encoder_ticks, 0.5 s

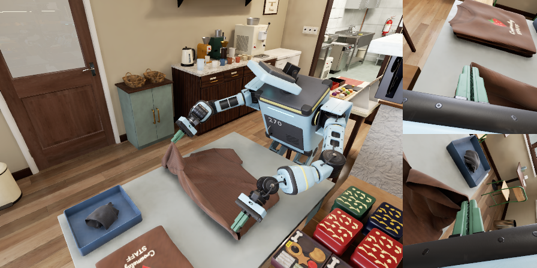R joints 99 33 -52 86 31 -67 -31, 758 -238 1027, 86 1 -51, 49 -30 82, 2. L joints 108 28 -84 56 40 -37 50, 835 264 911, 86 0 -51, -1 -100 0, 2. Torso joints 376. Base. Camera 1288 586 1649, -56 -65 -51, -76 65 0
3172,2423,1451,3022,2397,1281,1699,2,3274,2364,1096,2680,2499,1632,2616,2,376,0,0,2048

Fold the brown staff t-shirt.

3124,2469,1469,3175,2422,1162,1783,0,3295,2393,1065,2731,2589,1575,2569,1,375,0,0,2048
